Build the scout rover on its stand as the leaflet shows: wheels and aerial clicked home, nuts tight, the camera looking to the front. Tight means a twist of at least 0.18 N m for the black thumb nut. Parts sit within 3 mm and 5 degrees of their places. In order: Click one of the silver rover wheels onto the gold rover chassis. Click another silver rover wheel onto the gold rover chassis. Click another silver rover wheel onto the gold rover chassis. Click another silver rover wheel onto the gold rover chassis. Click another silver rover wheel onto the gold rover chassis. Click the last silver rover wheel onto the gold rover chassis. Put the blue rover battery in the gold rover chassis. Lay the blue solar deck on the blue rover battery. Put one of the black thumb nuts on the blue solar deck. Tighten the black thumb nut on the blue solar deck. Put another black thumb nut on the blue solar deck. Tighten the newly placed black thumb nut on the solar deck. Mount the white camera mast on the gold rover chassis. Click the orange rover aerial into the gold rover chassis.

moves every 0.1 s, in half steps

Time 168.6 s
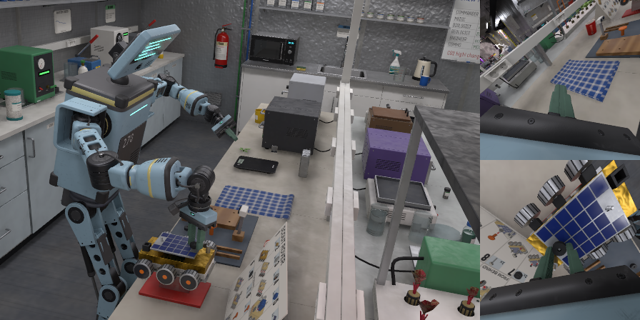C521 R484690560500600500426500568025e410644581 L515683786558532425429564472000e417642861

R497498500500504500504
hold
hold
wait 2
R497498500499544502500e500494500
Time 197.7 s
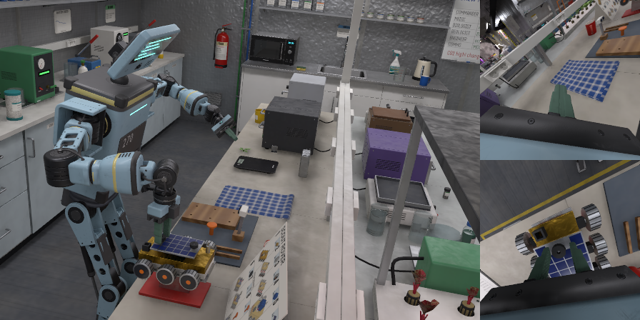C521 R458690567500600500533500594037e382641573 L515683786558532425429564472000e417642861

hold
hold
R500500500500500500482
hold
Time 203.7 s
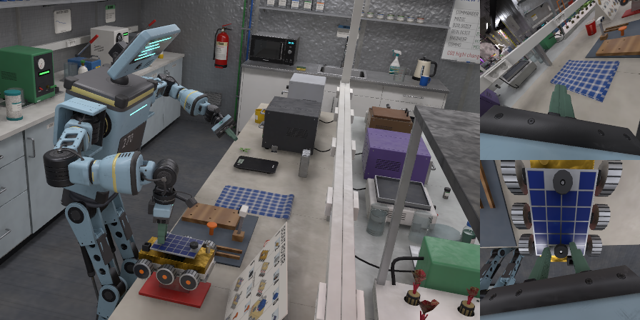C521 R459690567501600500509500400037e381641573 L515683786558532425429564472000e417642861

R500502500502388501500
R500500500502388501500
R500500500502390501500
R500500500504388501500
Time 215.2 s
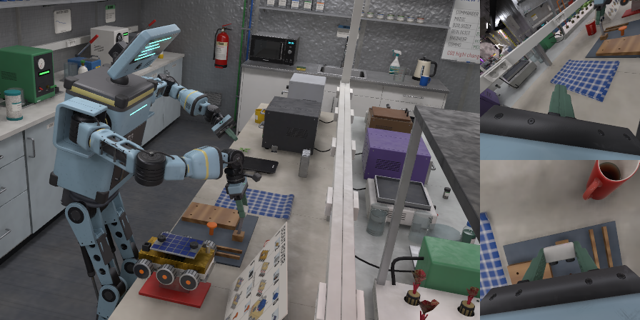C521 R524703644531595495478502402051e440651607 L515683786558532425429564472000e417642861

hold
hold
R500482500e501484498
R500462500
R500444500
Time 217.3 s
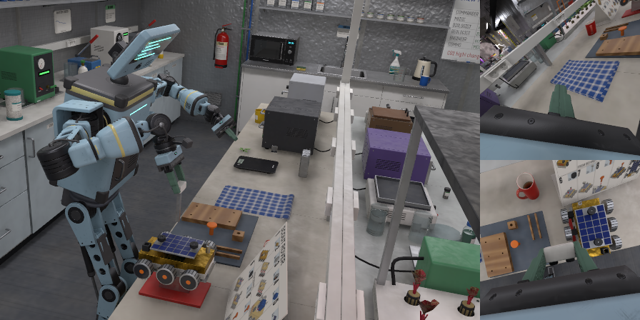C521 R466659592540591487476497403051e379636573 L515683786558532425429564472000e417642861

R426470423497502498500
R432478415497502498500
R438486410497500498500
R447496414497500498500
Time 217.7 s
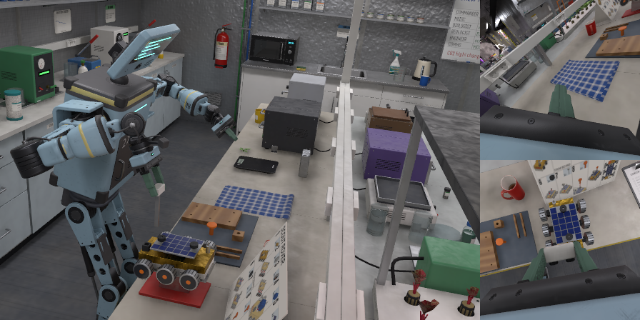C521 R451655574542590485475495403051e360636574 L515683786558532425429564472000e417642861

R460504424e448508508
R476516449498502499500e467508507
R488524473e479508504
R496520489498500499500
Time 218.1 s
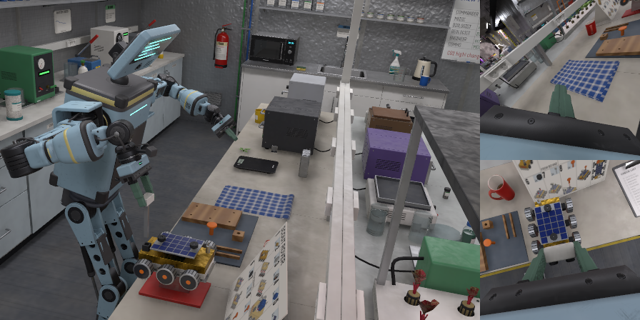C521 R447659564542589484474494404051e352638576 L515683786558532425429564472000e417642861

R500514497
hold
hold
hold
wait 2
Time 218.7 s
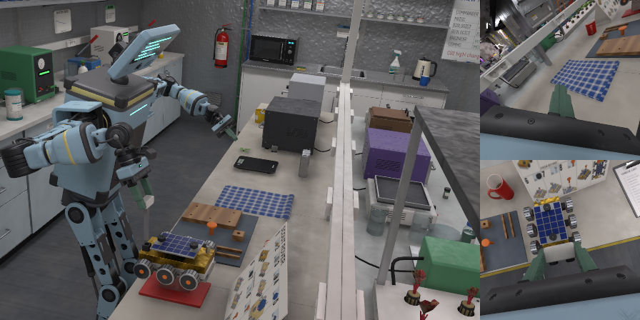C521 R447660564543589484474494403051e351638576 L515683786558532425429564472000e417642861

R500508500500500497500
R500518500499500494500
R498518499499500494500
R500514500
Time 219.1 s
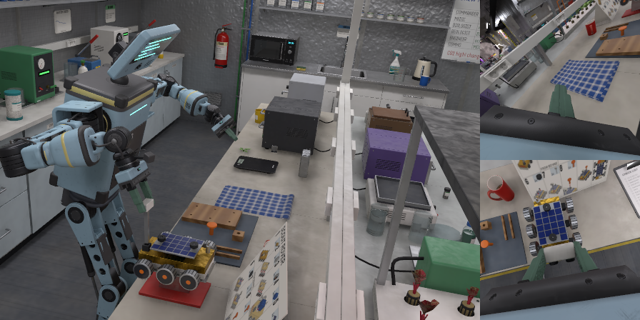C521 R447663564546587483474495404051e349638577 L515683786558532425429564472000e417642861

R500508500
R499506502
R498504503
R498502506
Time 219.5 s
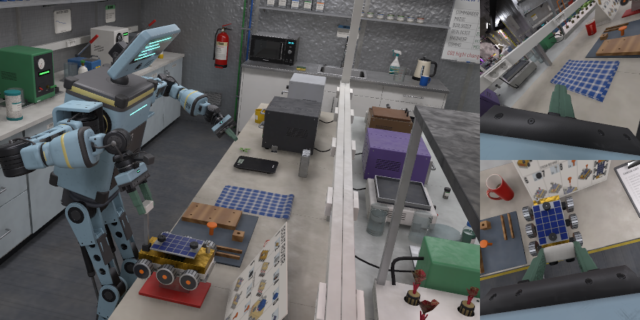C521 R447664565546587483474495404051e348638577 L515683786558532425429564472000e417642861

R500502503503500502500
R502506497509500504500
R506512492511500506500
R506516492511500506500
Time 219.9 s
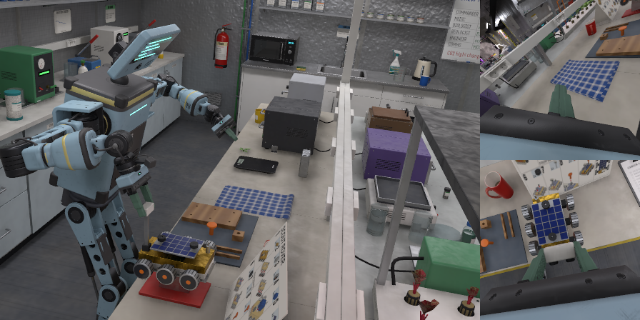C521 R447666563543589487474498403051e349638576 L515683786558532425429564472000e417642861

R505518494509500504500
R504520495508500503500
R502514497
hold
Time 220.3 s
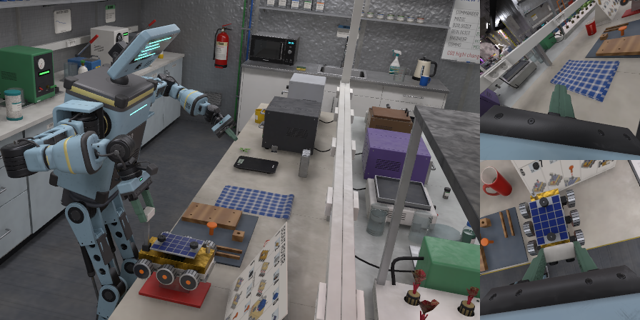C521 R448669562541591491474502403051e351638576 L515683786558532425429564472000e417642861

hold
R500502500500500500510
R500502500500500500505
hold
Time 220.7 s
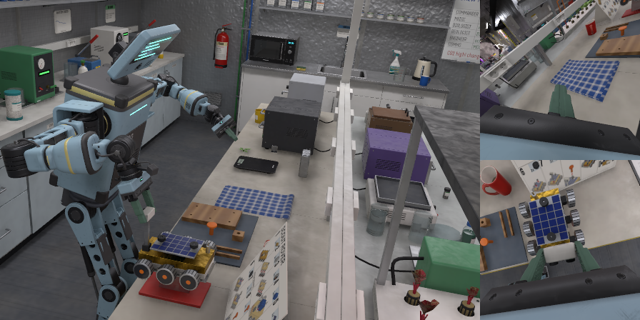C521 R448669562541591490474501403056e351638576 L515683786558532425429564472000e417642861

hold
R500498500501500498526
hold
R500500500
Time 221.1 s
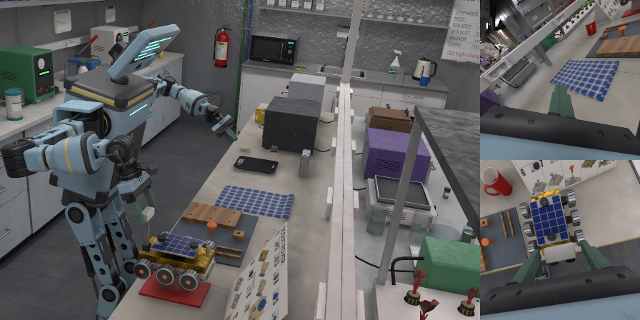C521 R448669562541591491474502403082e351638576 L515683786558532425429564472000e417642861

hold
R500490500
R500472500
R510452507500500500497
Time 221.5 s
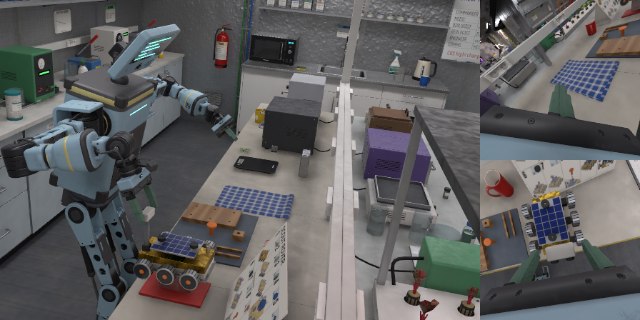C521 R448665562542591491474502403081e352638576 L515683786558532425429564472000e417642861

R524440518
R545456537500498503493
R567490557499494504500
R578518572498494503494
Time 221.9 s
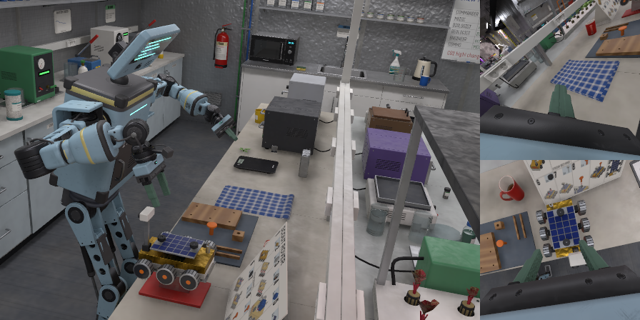C521 R459659572540591492477501403066e363636574 L515683786558532425429564472000e417642861

R578532580499494502500
R568538582500494503497
R561542585500494503500
R554548587500494500500e565504504
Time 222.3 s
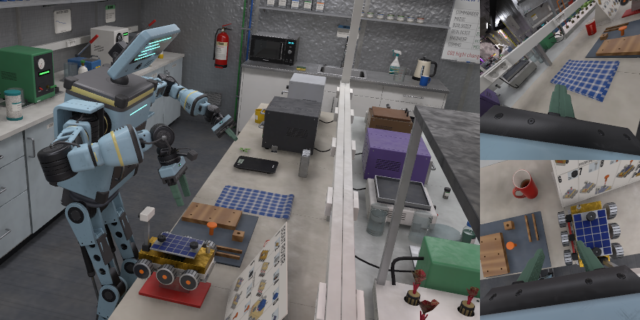C521 R473667590538592493481501402063e379637573 L515683786558532425429564472000e417642861

R546554588500494500500e558502507
R539558588500494503500
R535560590500494503500
R533564588500494503500
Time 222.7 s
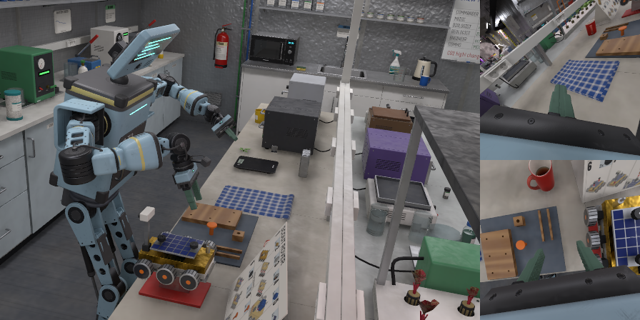C521 R482680609537593495485500401063e392639575 L515683786558532425429564472000e417642861

R533562588500494500500
R532560590500494500500
R530562589500494503500e572520527
R532562590500494503500e574520534
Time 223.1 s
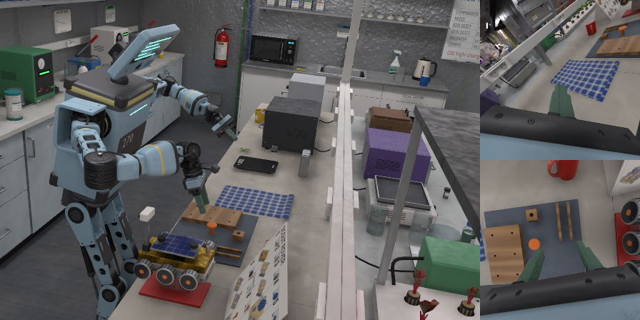C521 R488693628535594496489500401063e407644580 L515683786558532425429564472000e417642861

R532562590499494502500e574526539
R530558586500494500500e567528544
R526556575500494503500
R520544556
